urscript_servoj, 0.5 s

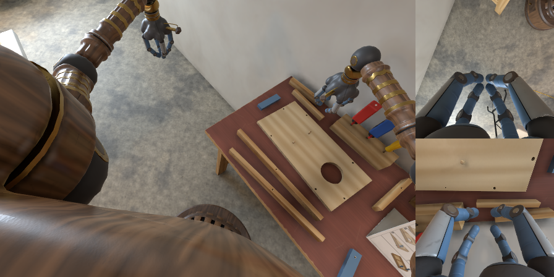R joints 34 61 -78 68 51 -86 21, 840 -263 111, 11 -8 -99, 98 19 10, 46, tips 0 -33 179, 33 0 179, 0 33 179, -33 0 179. L joints 58 62 -68 70 56 -98 54, 748 565 184, 0 0 -100, -64 -76 0, 14, tips 0 17 179, 17 0 179, 0 -17 179, -17 0 179. Torso joints 453. Base. Camera 96 27 877, 40 18 -90, 41 -91 0
servoj([0.5871, 1.0636, -1.3574, 1.1860, 0.8969, -1.5000, 0.3662]) # right
rq_move(195) # right
set_thumb([0.000, -0.033, 0.179]) # right
set_index([0.033, 0.000, 0.179]) # right
set_middle([0.000, 0.033, 0.179]) # right
set_ring([-0.033, 0.000, 0.179]) # right
servoj([1.0050, 1.0862, -1.1949, 1.2133, 0.9848, -1.7081, 0.9417]) # left
rq_move(237) # left
set_thumb([0.000, 0.017, 0.179]) # left
set_index([0.017, 0.000, 0.179]) # left
set_middle([0.000, -0.017, 0.179]) # left
set_ring([-0.017, 0.000, 0.179]) # left
set_torso([0.453])
set_base([0.000, 0.000, 0.0000])

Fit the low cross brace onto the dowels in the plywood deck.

servoj([0.5703, 1.0237, -1.3637, 1.1241, 0.8667, -1.4411, 0.3419]) # right
rq_move(238) # left
set_thumb([0.000, 0.016, 0.179]) # left
set_middle([0.000, -0.016, 0.179]) # left
set_base([0.000, 0.000, 0.0002])
